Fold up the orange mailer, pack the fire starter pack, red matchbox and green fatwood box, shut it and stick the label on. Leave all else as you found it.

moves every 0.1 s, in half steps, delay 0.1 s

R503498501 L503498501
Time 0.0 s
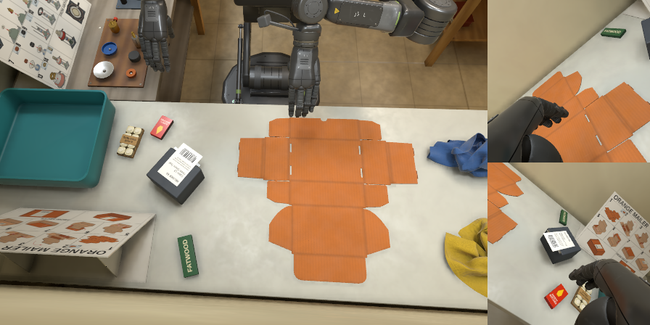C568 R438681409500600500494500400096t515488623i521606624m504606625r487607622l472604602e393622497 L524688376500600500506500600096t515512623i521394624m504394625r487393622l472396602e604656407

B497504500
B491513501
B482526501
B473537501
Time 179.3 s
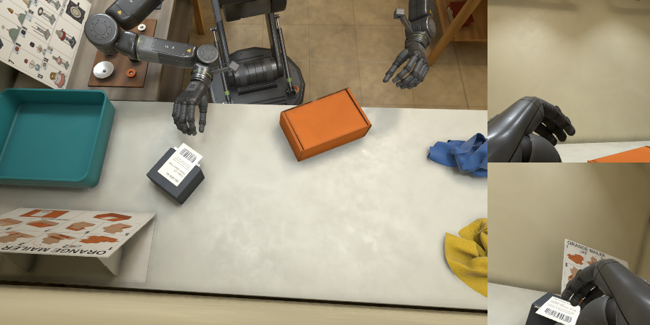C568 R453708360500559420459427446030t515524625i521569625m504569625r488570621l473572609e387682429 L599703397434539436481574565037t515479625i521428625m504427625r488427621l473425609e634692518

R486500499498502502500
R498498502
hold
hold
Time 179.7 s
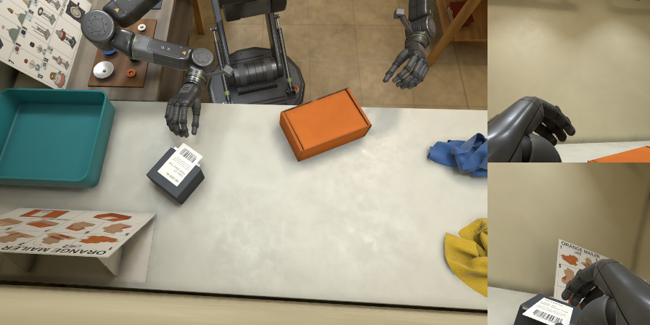C568 R451709360499558419459426447030t515524625i521569625m504569625r488570621l473572609e387682430 L599703397434539436481574565037t515479625i521428625m504427625r488427621l473425609e634692518

hold
hold
R500498500
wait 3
R498510483500496498500
R495522466500494498500e502498498
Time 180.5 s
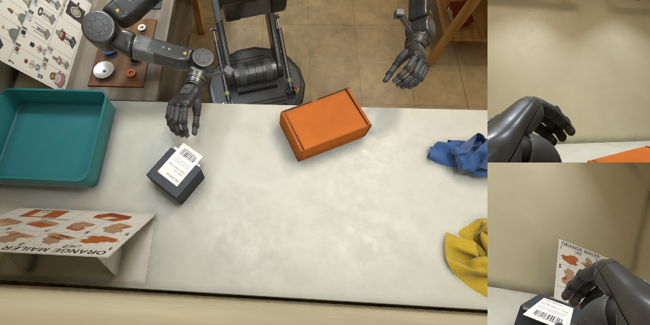C568 R451709359500558419459426447030t515524625i521569625m504569625r488570621l473572609e387682430 L599703397434539436481574565037t515479625i521428625m504427625r488427621l473425609e634692518

R494532454e508502493
R498532454e513506487
R500526463
R499518475
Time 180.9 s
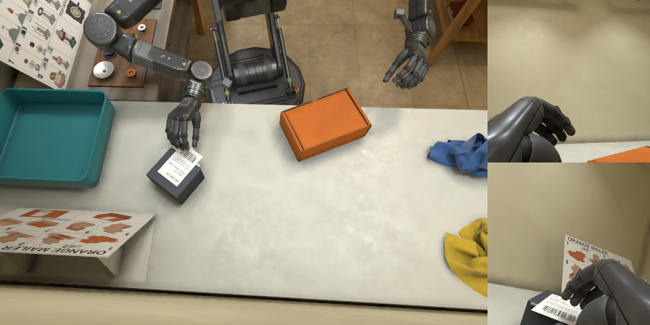C568 R450715350502558419460426446030t515524625i521569625m504569625r488570621l473572609e389683428 L599703397434539436481574565037t515479625i521428625m504427625r488427621l473425609e634692518

R499508487
R498502498
hold
hold
Rt500507500i500495500m500495500r500496500l500495500
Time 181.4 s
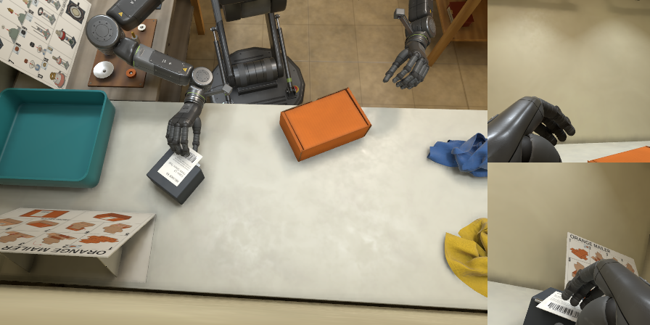C568 R450717348502558419460426446030t515524625i521569625m504569625r488570621l473572609e389684427 L599703397434539436481574565037t515479625i521428625m504427625r488427621l473425609e634692518

hold
Rt500507500i500495500m500495500r500495500l500495500
Rt500506500i500495500m500495500r500495500l500495500
Rt500505500i500495500m500495500l500495500
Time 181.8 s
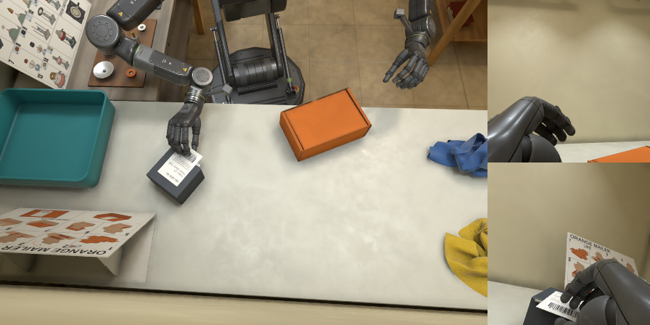C568 R450717348501558419460426446016t515532625i521563625m504563625r488564621l472566609e389684427 L599703397434539436481574565037t515479625i521428625m504427625r488427621l473425609e634692518

Rt500506500i500495500m500495500r500495500l500495500
Rt500506500i500495500m500495500r500501500l500495500
Ri500495500m500500499r500501500l500495500
R498500502500500500500t500500499i500495500m500500499l500495500
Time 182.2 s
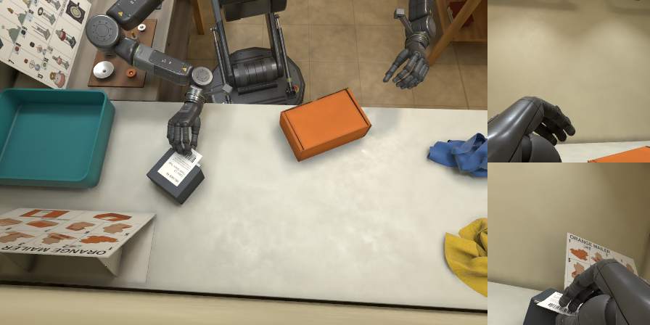C568 R450716348501558419460426446006t515538625i521557626m504561626r488564622l472560609e389684427 L599703397434539436481574565037t515479625i521428625m504427625r488427621l473425609e634692518

R498502500i500494500l500495500
Rt500504499i500498500r500499500
R500500502t501511497i500497498m500497499l500499500
Rl500498499
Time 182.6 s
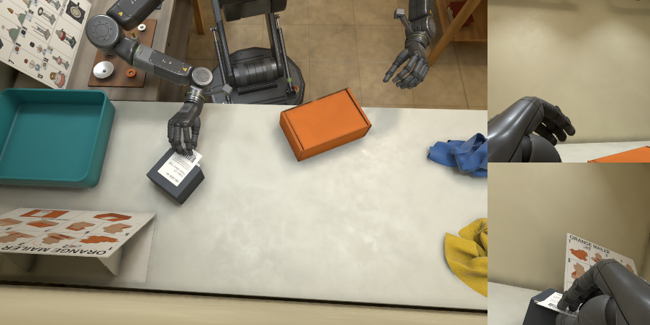C568 R450716348501558419460426446004t515539624i521554626m504561625r488564622l473557610e389684427 L599703397434539436481574565037t515479625i521428625m504427625r488427621l473425609e634692518

Rr500499499
Rt500507498i499494498m500496499r500498499
Rt500507498i499493498
Rt500508497r500499500
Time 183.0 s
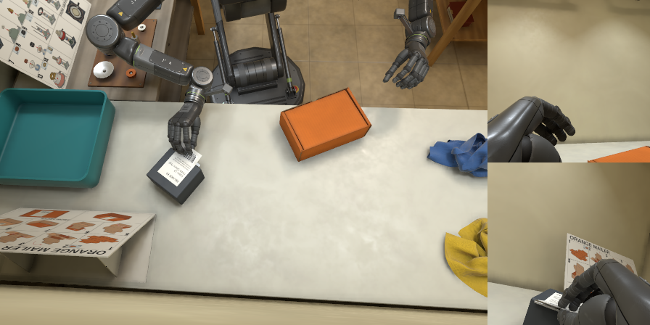C568 R450716348501558418460426447001t515542624i521555626m504561625r488563621l473556609e389684427 L599703397434539436481574565037t515479625i521428625m504427625r488427621l473425609e634692518

Rt501510497i500492497m501495498
hold
Rt501511496i499491496
Rt501512495m500494497r500498500
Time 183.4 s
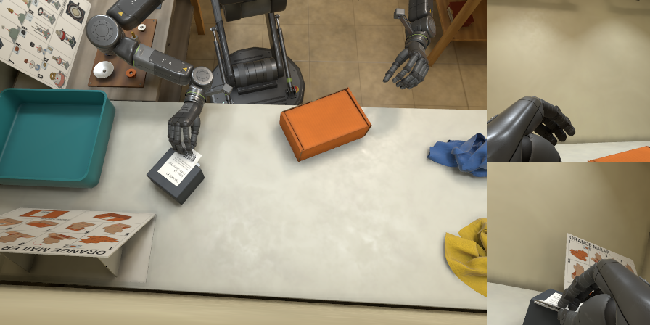C568 R450716348501558418460425447000t516543624i521555625m504561625r488563621l473556609e389684427 L599703397434539436481574565037t515479625i521428625m504427625r488427621l473425609e634692518

Rt501513495i499490496
R498500500t501513495i499489496
R497496497t501514494i499488495m500493497r500497499
R495488495t501515494
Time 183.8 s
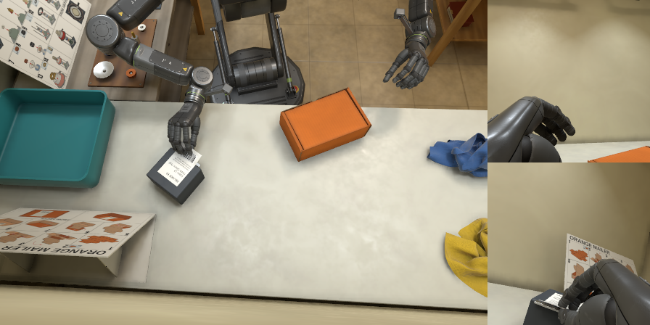C568 R450716348501558418460425447000t515544623i521555625m504560625r488562622l473555609e389684427 L599703397434539436481574565037t515479625i521428625m504427625r488427621l473425609e634692518

R492478492t502516493i500487495
R490470490
R488460487t502518492i500486494m501497499r500499500
R488452487t502518492
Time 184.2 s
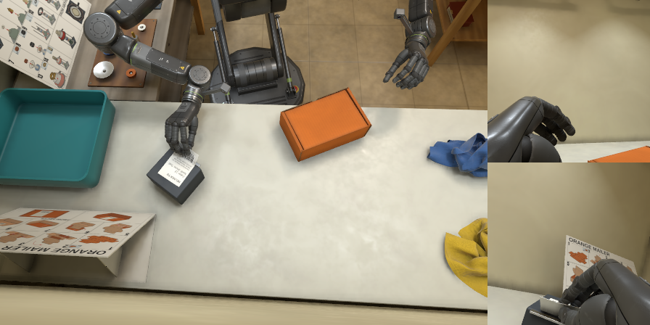C568 R449711346501558419460426446000t515545623i522554625m504557624r488559621l473555609e388682428 L599703397434539436481574565037t515479625i521428625m504427625r488427621l473425609e634692518

R485448486t502519491r500499500e490474506
R485444484t502520491i498485494m500495498r500499500
R485442482t502520490i498485493r500498500
R485442482t502521490i497484493m500494497
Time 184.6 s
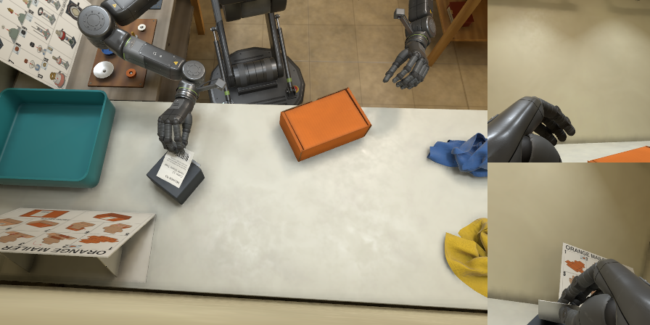C568 R447703343501558419460426446000t516546623i522554625m505558624r488558621l473555609e386678429 L599703397434539436481574565037t515479625i521428625m504427625r488427621l473425609e634692518

R483442482
R487452487i498483492r500498500
Rt505521490
hold
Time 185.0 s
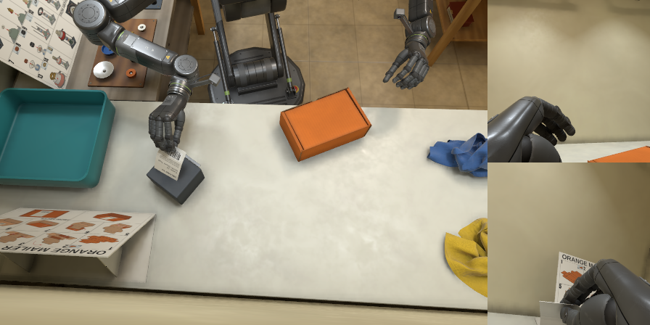C568 R444693340501558419460426446000t515546623i523554625m505558624r488556621l473555609e385674431 L599703397434539436481574565037t515479625i521428625m504427625r488427621l473425609e634692518

Rm500493497r500498499
R500498502
R502498502 L498496502500502498500t500502500i500498500m500498500r500498500l500498500
R519496508498498500500 L493492494510508494500t500508500i500492500m500493500r500492500l500492500e509476486
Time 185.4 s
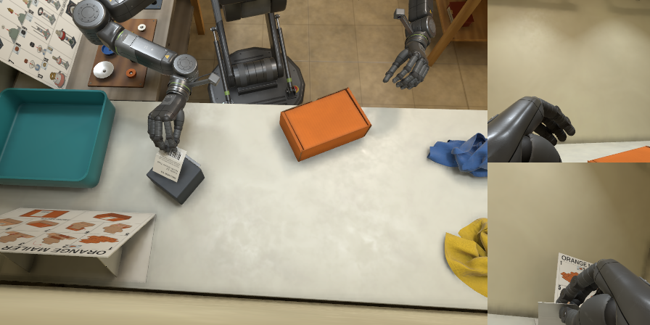C568 R444693340501558419460426446000t515546623i524553625m505559625r488554620l473555609e385675431 L599703397434540436481574565037t515479625i521427625m504427625r488427621l473425609e634691518

R536492514498496500500e514496485 L487488487521514490500t500513500i500487500m500487500r500487500l500487500e516458473
R547492519500494500500 L486484481527518490500t500514500i500486500m500486500r500486500l500486499e516448463
R551490519500492500500 L488484481529518488500i500490500e513454460
R553492520500492500500 L487484483528520486500e509466457
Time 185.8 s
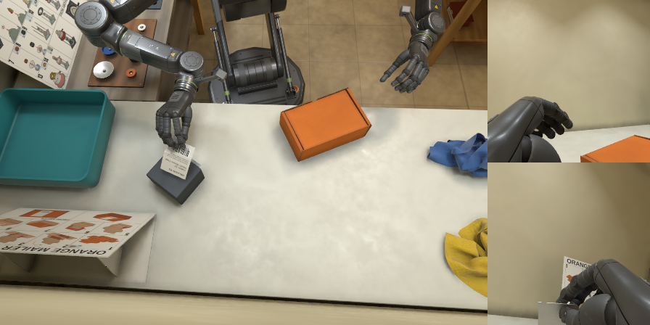C568 R452692343504558419462426445000t515546623i524553625m505559625r488554620l473555609e388674427 L596701394431552450493564577066t515494625i521412625m504412626r488412621l473409609e637683512

R561490522500490500500 L487484483529522482500r500498500
R569490523500488500500t505521490 L485482482529526478500
R573492524500486500500 L488484481530526476500
R584492529500482500500e536502469 L484484480530532468500
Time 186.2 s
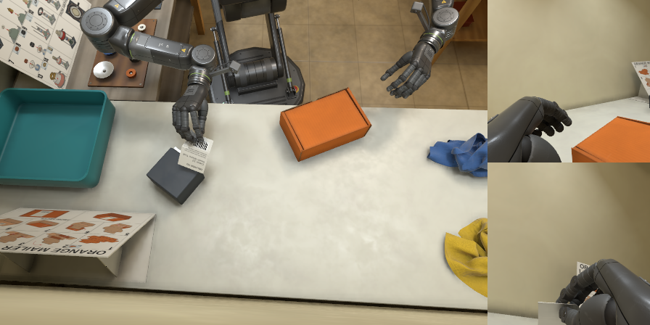C568 R465690347510558419466426443000t515546623i524553625m505558625r488554620l473555609e393675422 L594700391433569473514548587070t515495625i521411625m504411626r488410621l473408608e638680502

R609492536500474500500e547500461 L479482475533542454500
R630490543500466500500e557500457 L473478472533550442500
R640494545500458500500e558504460 L470480471528556437500
R640494545500454500500e557502463 L467480472520560435500
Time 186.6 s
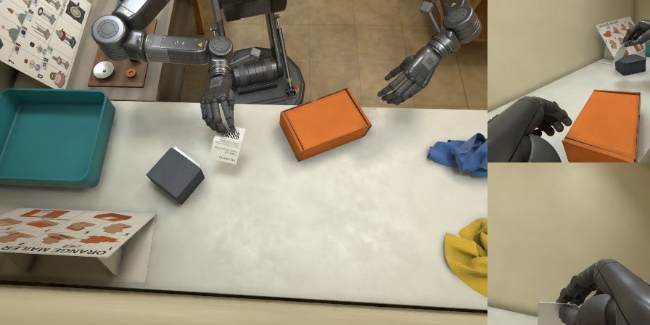C568 R489689354526558423478426437000t516546623i524553625m505558625r488554620l473555609e403676415 L590698387456590507552519584070t515495625i521411625m504411626r488410621l473408608e633675478

R640494545500452500500t506521490i495483492e559500466 L464480476513562433500
R638494545500450498500t506525487i495481490m500491496e556500469 L464480478506564434500
R638494545500448498500t507528484i495479489m500490495r500499500e557500472 L460480477500566434500
R638498545500448500500t507532481i495477487r500498500l500499500e561502474 L466482478497556448500
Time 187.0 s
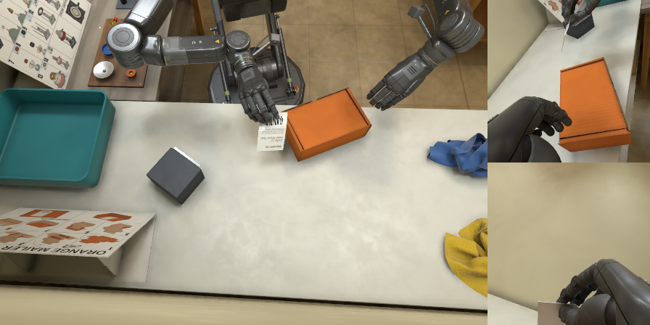C568 R516689362549558435499426433000t515546623i522554625m504558624r488554620l473555609e414676408 L586695383504598521582485555070t515495625i521411625m504411626r488410621l473408608e621665456

R636500542500452500500i498477488m500490495e569502474 L478488487496534471500
R631504539500458500500e573504475
R617508534500466498500t509531482r501498500l500499500e574508479
R587516525498478498500e558514486
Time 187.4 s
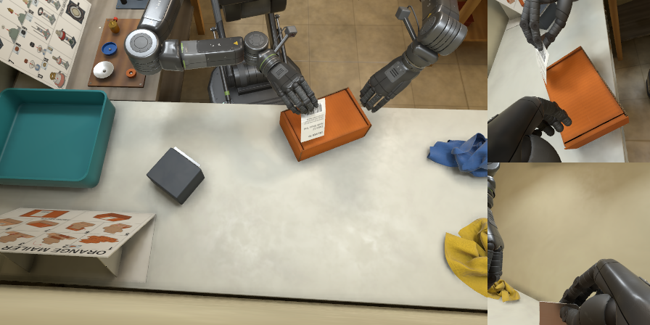C568 R542690370565558451518426435000t514546623i520554625m503558624r488552620l473554609e427676404 L584694381520596518587474543070t515495625i521411625m504411626r488410621l473408608e616661451

R545530518500488498500e534524495
R509546516500496500500e509536504
R489552520t508525487i499480490m501491496e494540507
R486554528t508520491i500482492m501493497r499500500e492542510 L480500498
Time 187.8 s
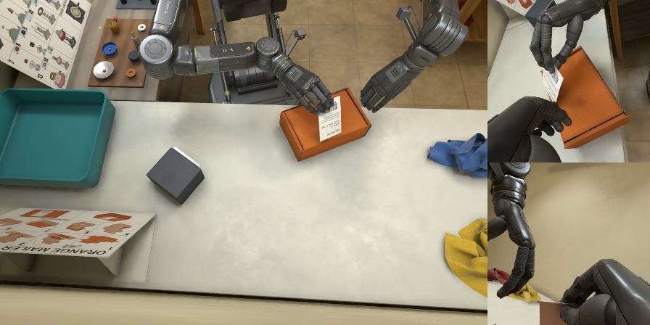C568 R547697374567558455521426436000t515546623i521554625m503558624r489551620l473553609e431681404 L584694381520596518587475543070t515495625i521411625m504411626r488410621l473408608e617661451

R485554531t507520490e492542510 L448512486
R485548531497500497500e491540512 L415520475
R485546530493500496500 L400528472
R489538524491500496500 L399534476
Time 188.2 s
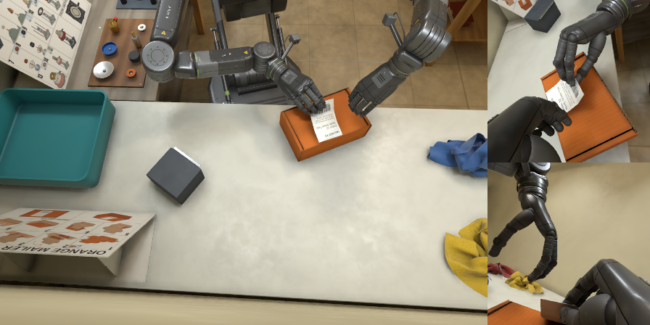C568 R545707379568556453520424438000t514546623i516555625m504556624r488551620l473553609e429689406 L571698377520596518587474543070t515495625i521411625m504411626r488410621l473408608e611662446

R492528517 L405544483
R496516509 L424544492
L457528499
R500500502
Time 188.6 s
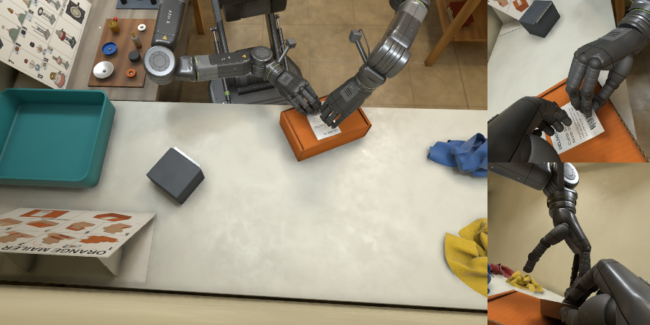C568 R544711381569555452520423440000t514546623i517555625m504556624r488551620l473553609e429694407 L557705374520596518587474543070t515495625i521411625m504411626r488410621l473408608e605666441

hold
hold
R500498502
hold
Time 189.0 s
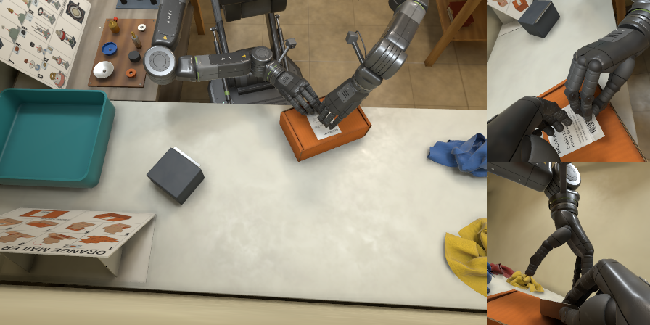C568 R544711381569555452520423440000t515546623i517555625m504556624r488551620l473553609e429694407 L557705374520596518587475543070t515495625i521411625m504411626r488410621l473408608e605666441

L500498500
Ri503481491m500496498r500499500
hold
hold
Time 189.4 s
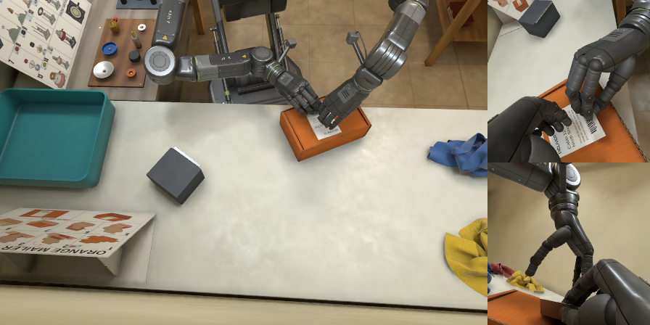C568 R544711381569555452520423440000t515546623i519555625m504557624r487551620l473553609e429694407 L557706374520596518587475543070t515495625i521411625m504411626r488410621l473408608e605666441

Rt505521490 L500510502
L500524502
L500530502
L500526502
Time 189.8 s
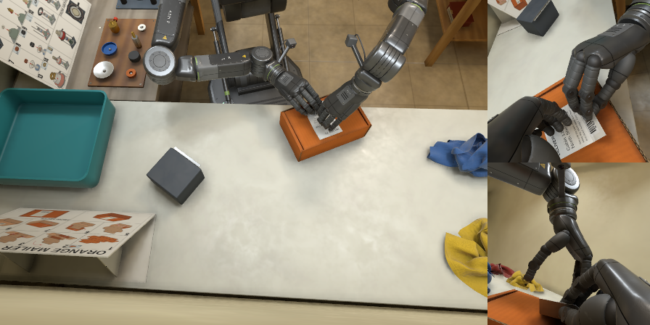C568 R544711381569555452520423440000t516546623i520555625m504557624r487551620l473553609e429694407 L557709374519596518587475543070t515495625i521411625m504411626r488410621l473408608e605668441

L500520502
L500518502
R500496502498500500500t504524488i500479490r501498499 L502516502
Rt505528485i500477489m501495498r501497499 L502518502
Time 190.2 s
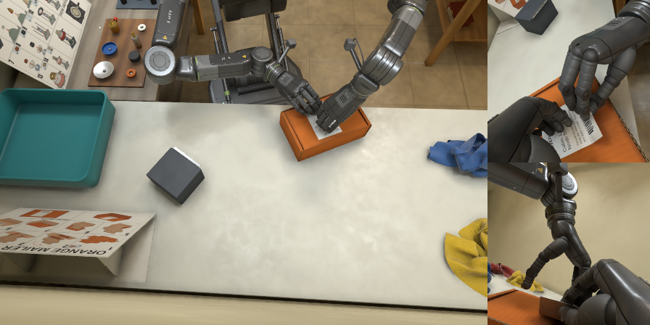C568 R544712381568555452520423440000t516545623i520555625m504555623r488551620l473553609e429694407 L557712374518597517587476543068t515495625i521413625m504412625r488410621l473408608e606669441

Rt505531482i499475487m501495498l500499500 L503516503m500498500
L503516503i499496500
Rt505532482i499474486m500494497 Li499495500m500496501
Rr500496498
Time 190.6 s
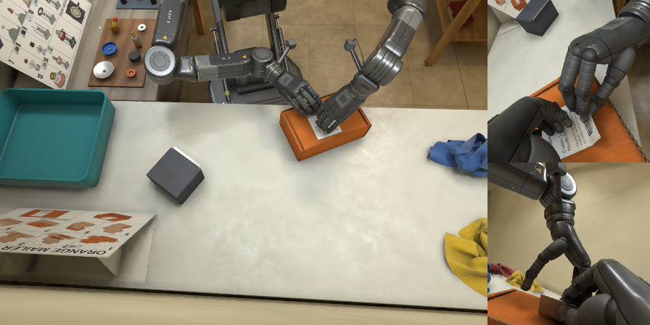C568 R544712381568555452520422440000t517546623i522555626m504555624r488551621l473553609e429694407 L556712374518597516587477543067t515495625i521414625m504413624r488410621l473408608e606670441

Li499494500
R500498502500500500500 Li499493500m501495502
hold
Li499492499m501494501
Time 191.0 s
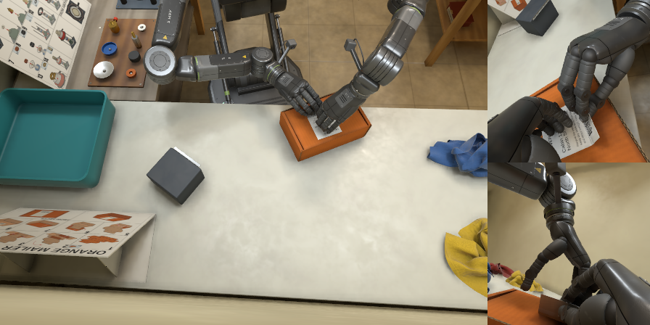C568 R544712381568555452520422440000t517546623i521555626m504555624r487550620l473553609e429694407 L557712374518597516587477543068t515495625i521413626m504413625r488410621l473408608e606670441

Lm500494501
R500498500t503531482m500495498r501495498l500499500
Li499493499m500493501
hold
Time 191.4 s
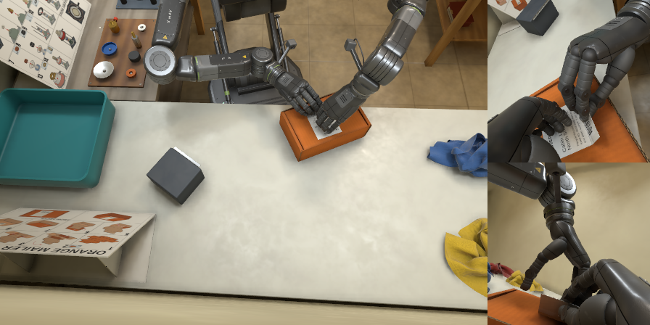C568 R544712381568555452520422440000t516546623i521555626m504555624r487550621l473552609e429694407 L557712374518597516587477543069t515495625i521411625m504412625r488410621l473408608e606670441

Ri498474486
Rt502521489i499482492m501497499r501496498 Lm500493502
Rt500506497i500495498m500499499r500499500 Lm499492502
Rt499498500i500502501m500501500r500501500l500501500
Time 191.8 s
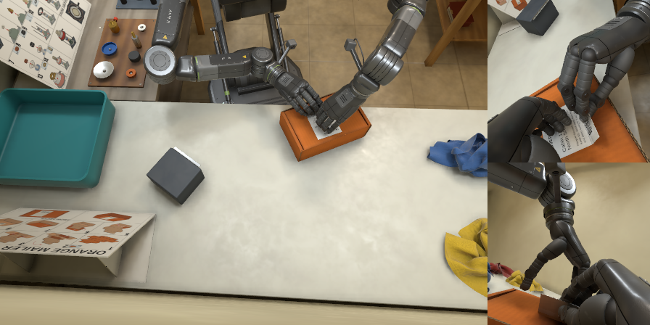C568 R544712381568555451520422440000t518545623i524556626m504555624r487550621l473552609e429694407 L557712374518597516587477543069t515495625i521410625m504412625r488410621l473408608e606670441

Rt499498499i499503500m499502500r500502500l500502500 Li500495500
Rt499497500i500503500m500502500r500502500l500503500 Lm499491502
Rt500497500i499503500m500503500r500503500l500503500 Li500497501m499490502
Rt500490501i499505500m500507501r500509500l500508500
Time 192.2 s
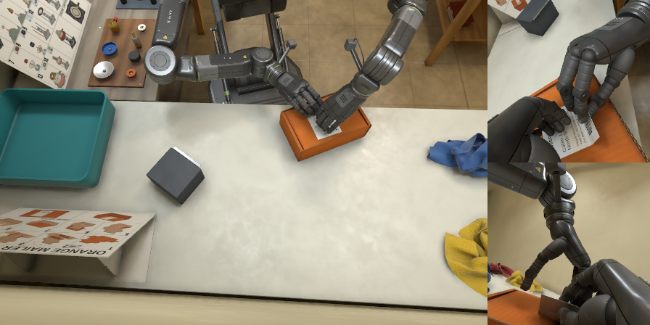C568 R544712381568555452520422440000t516543623i522559626m503557624r487553621l473554609e429694407 L557712374518597516587477543070t515495625i520408625m504412625r488410621l473408608e606670441

Rt500481501i499510499m500512501r500510500l499513500 Li501498500
Rt500477501m500512501r500515501l499510501 Li501499500m499490501
Rt500479501m501507501l500510501
Rt499486500m501501500l500507500 Li500501500
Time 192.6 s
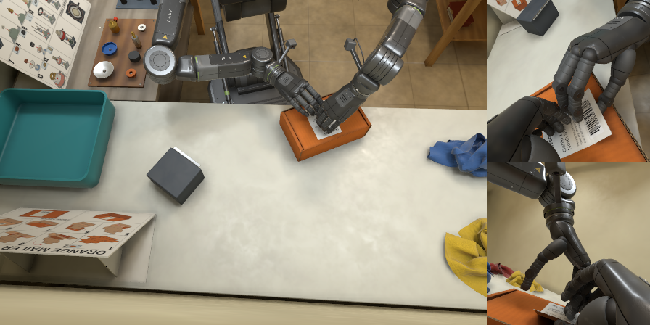C568 R544712381568554451519422440029t516525623i521569625m504570625r487568622l472567610e429694407 L557712374518597516587477543071t515495625i521407626m504412625r488410621l473408608e606670441

Li500502499m499489501
Rt499489501m500499500 Lm499488501
R499500504 Li500502500
R499496506
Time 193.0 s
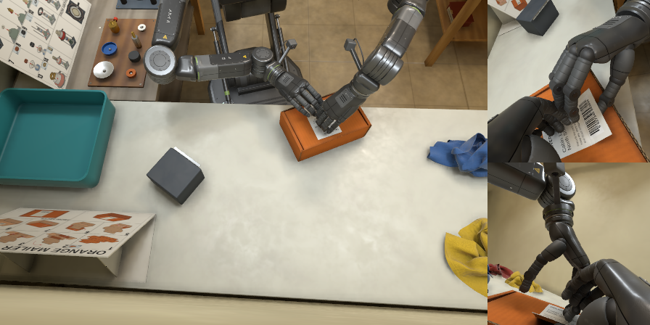C568 R544711381568554451519422440031t516523623i521569625m504569625r487570622l472572609e429694407 L557712374518597516587477543069t515495625i521409625m504412625r488410621l473408608e606670441

R499494504t499490501 Li500501501m499487502
R500494502t499491501 Li500501500
R500496500t499493501
R500498498t500495501 Lm498486502
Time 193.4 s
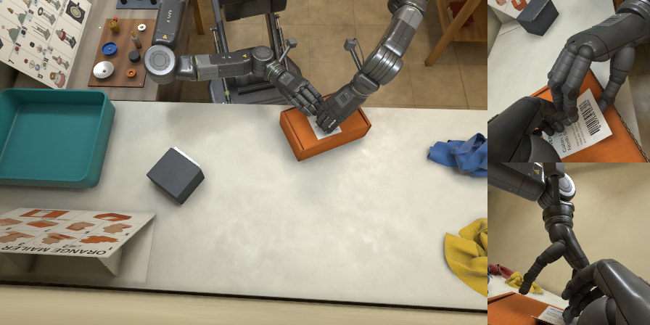C568 R544710381568554451519422440035t514519624i521569625m504569625r487570622l472572609e429693407 L557712374518597516587477543069t515495625i521411625m504412625r488410621l473408608e606670441

R501498496t500497501
R501498496t500498501 Lm499485501
Rt500500501
Rt500501501
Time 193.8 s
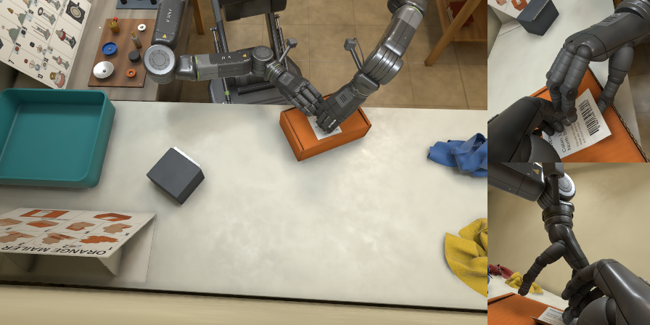C568 R545710380568555452520422440035t515519625i521569625m504569625r487570622l472572609e429693407 L557712374518597516587477543069t515495625i521411625m504412625r488410621l473408608e606670441

Rt500502501m500501500 Lm499485501
R500500500t500502500
Rt500503500 Li501500500
Rt500503499 Lm499484501
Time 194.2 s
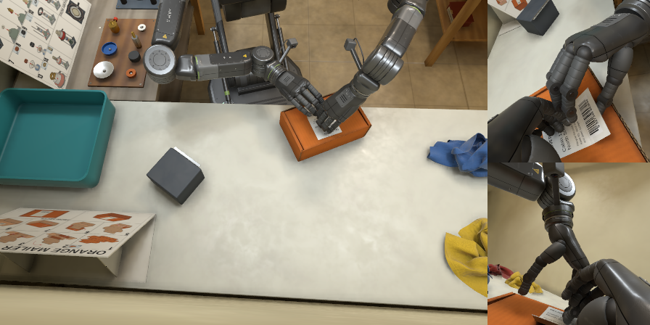C568 R545710380568555452520422440033t515521625i521569625m504569625r487570622l472572609e429693407 L557712374518597516587477543069t515495625i521411625m504412625r488410621l473408608e606670441

Rt500503499
R498500502
R496500507
R494500511
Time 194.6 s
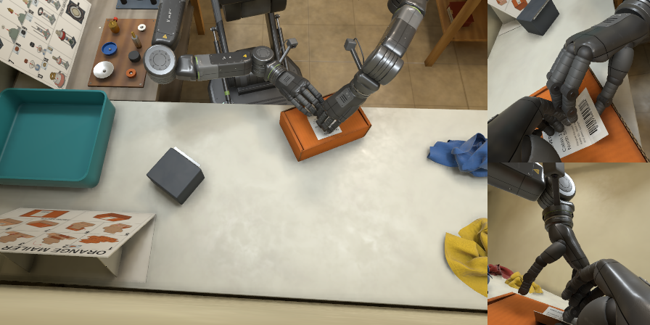C568 R545710381568555451520422440030t515524625i521569625m504569625r487570622l472572609e429693407 L557712374518597516587477543069t515495625i521411625m504412625r488410621l473408608e606670441

R495500513 Lm499483501
R495500513
R495498513 Li499500500
R495498513
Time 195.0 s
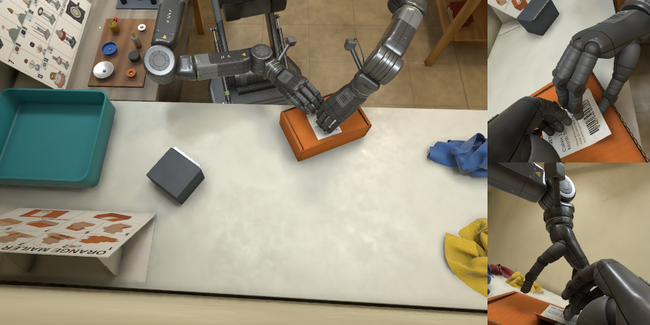C568 R544710383568555452520422440030t515524624i521569625m504570625r487570622l472572609e429694408 L557712374518597516587477543069t515495625i521411625m504411625r488410621l473408608e606670441

R493498513
R495500513e498496500 Lm499482500
R495500513
R495498513
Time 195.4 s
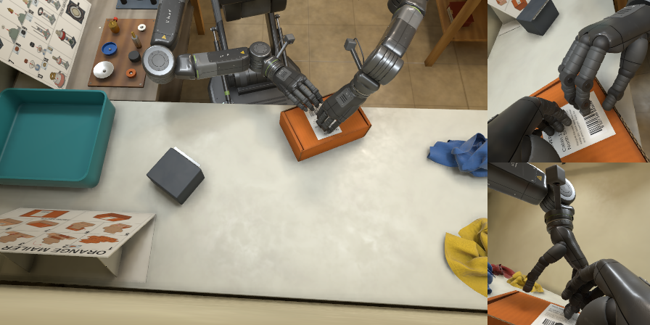C568 R543710385568555451520422440030t515524624i521569625m504570625r487570622l472572609e428694408 L557712374518597516587477543070t515495625i521410625m504411625r488410621l473408608e606670442

R495498513
R493498513
R494498511
hold
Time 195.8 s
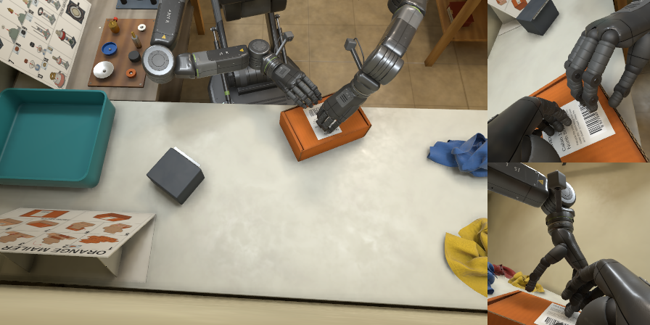C568 R542710388568555452520422440030t515524624i521569625m504570625r487570622l472572609e428695408 L557712374518597516587477543070t515495625i521410625m504411625r488410621l473408608e606670442

R497500503
hold
Lm499482501
hold
R477500501501508515500
R439504507504520540500e486460491
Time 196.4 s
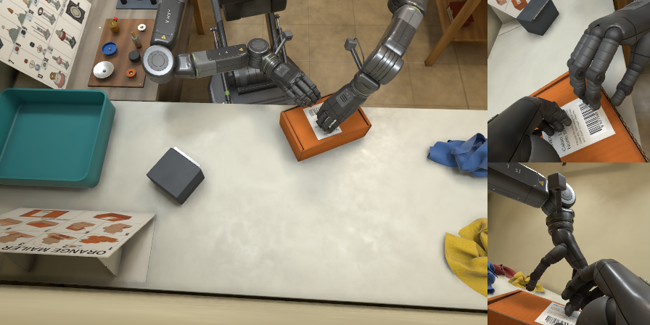C568 R542710388568555451520422440030t515524624i521569625m504570625r487570622l472572609e427694408 L557712374518597516587477543070t515495625i521410625m504411625r488410621l473408608e606670442

R408514498505528552500e471446492
R403528477504524548500e457454499
R424536465503516531500e457476507
R459536475501508515500e476498507 L500518502505500495500
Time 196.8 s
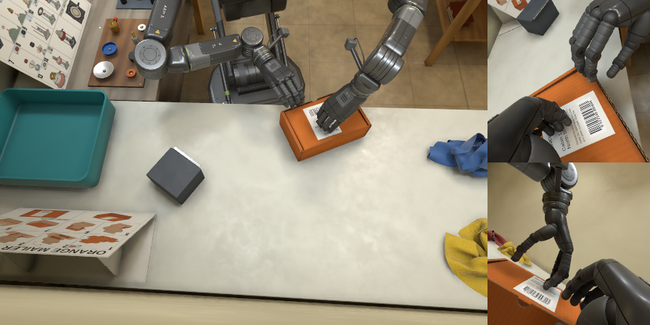C568 R527714387544571445530430435030t515524624i521569625m504570625r487570622l472572609e422687407 L557712374518597516587477543070t515495625i521410625m504410625r488410621l473408608e606670442

R486530491 L500516502
R498526500500500502500 L500512502
R500520500 L520510494
Rm500498500 L553512483
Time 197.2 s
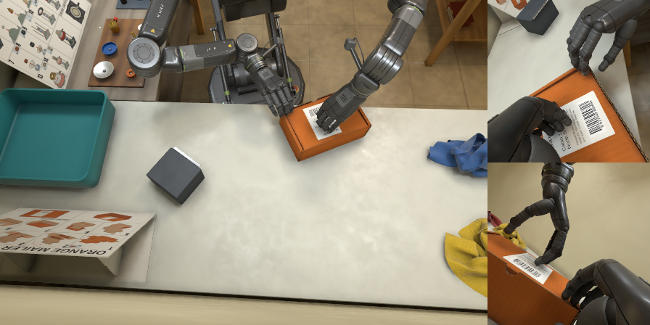C568 R522719384538573443533432434031t515524624i521569625m504571625r487571622l472572609e419688409 L557711374519597516587476543070t515495625i521410625m504410626r488410621l473408608e606669441

L552512470
Rm500496500 L509516467m497491500
Rm499495500r501497499 L459518471m496500501
Rm499494500r501496499 L435518471m496501501
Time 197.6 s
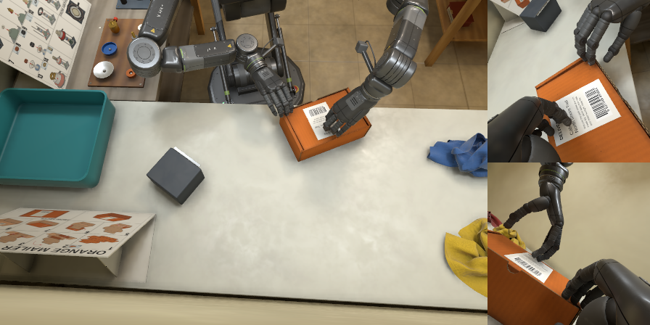C568 R521720384537573443533432435032t515524624i521570625m504573625r487572622l472572609e419688409 L561711370518597516588477542074t515495625i521410625m507402626r488410621l473408608e602669439

L436516492m496496501
Rm500494499 L451514526
Rm500494499 L485512550
Rm500493500r500496500 L526512551m500489501
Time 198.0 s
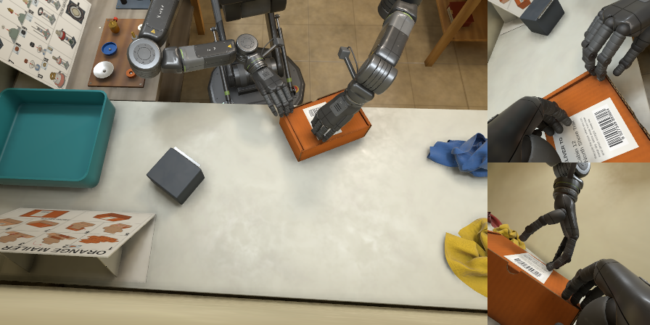C568 R522719384538573443533431435031t515524624i521569625m504571625r488571621l472572609e419688409 L551711370519597516587476544070t515495625i521410625m501411625r488410621l473408608e601669438

L559512540
L575516533m501498501
L551516528m502507502
Rm499492499r501496499 L497518522m503512502
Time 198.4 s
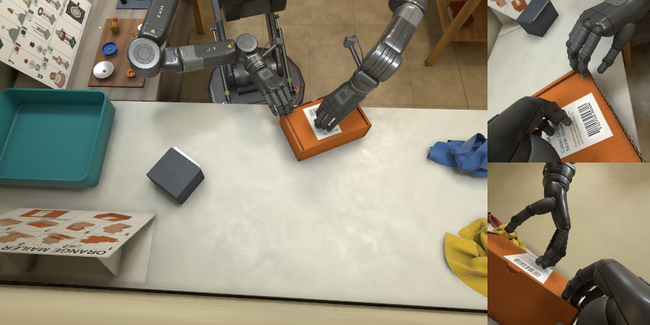C568 R521719384538572442533431435031t515524624i521569625m504571626r487570622l472572609e419688409 L560711376518597515587477543078t515495625i521410625m501394624r488410621l473408608e610670444

L445518519m503516502
L418516517m503515501
Rr501497499 L444512522m503507501
Rm500492498 L498508528m502499501
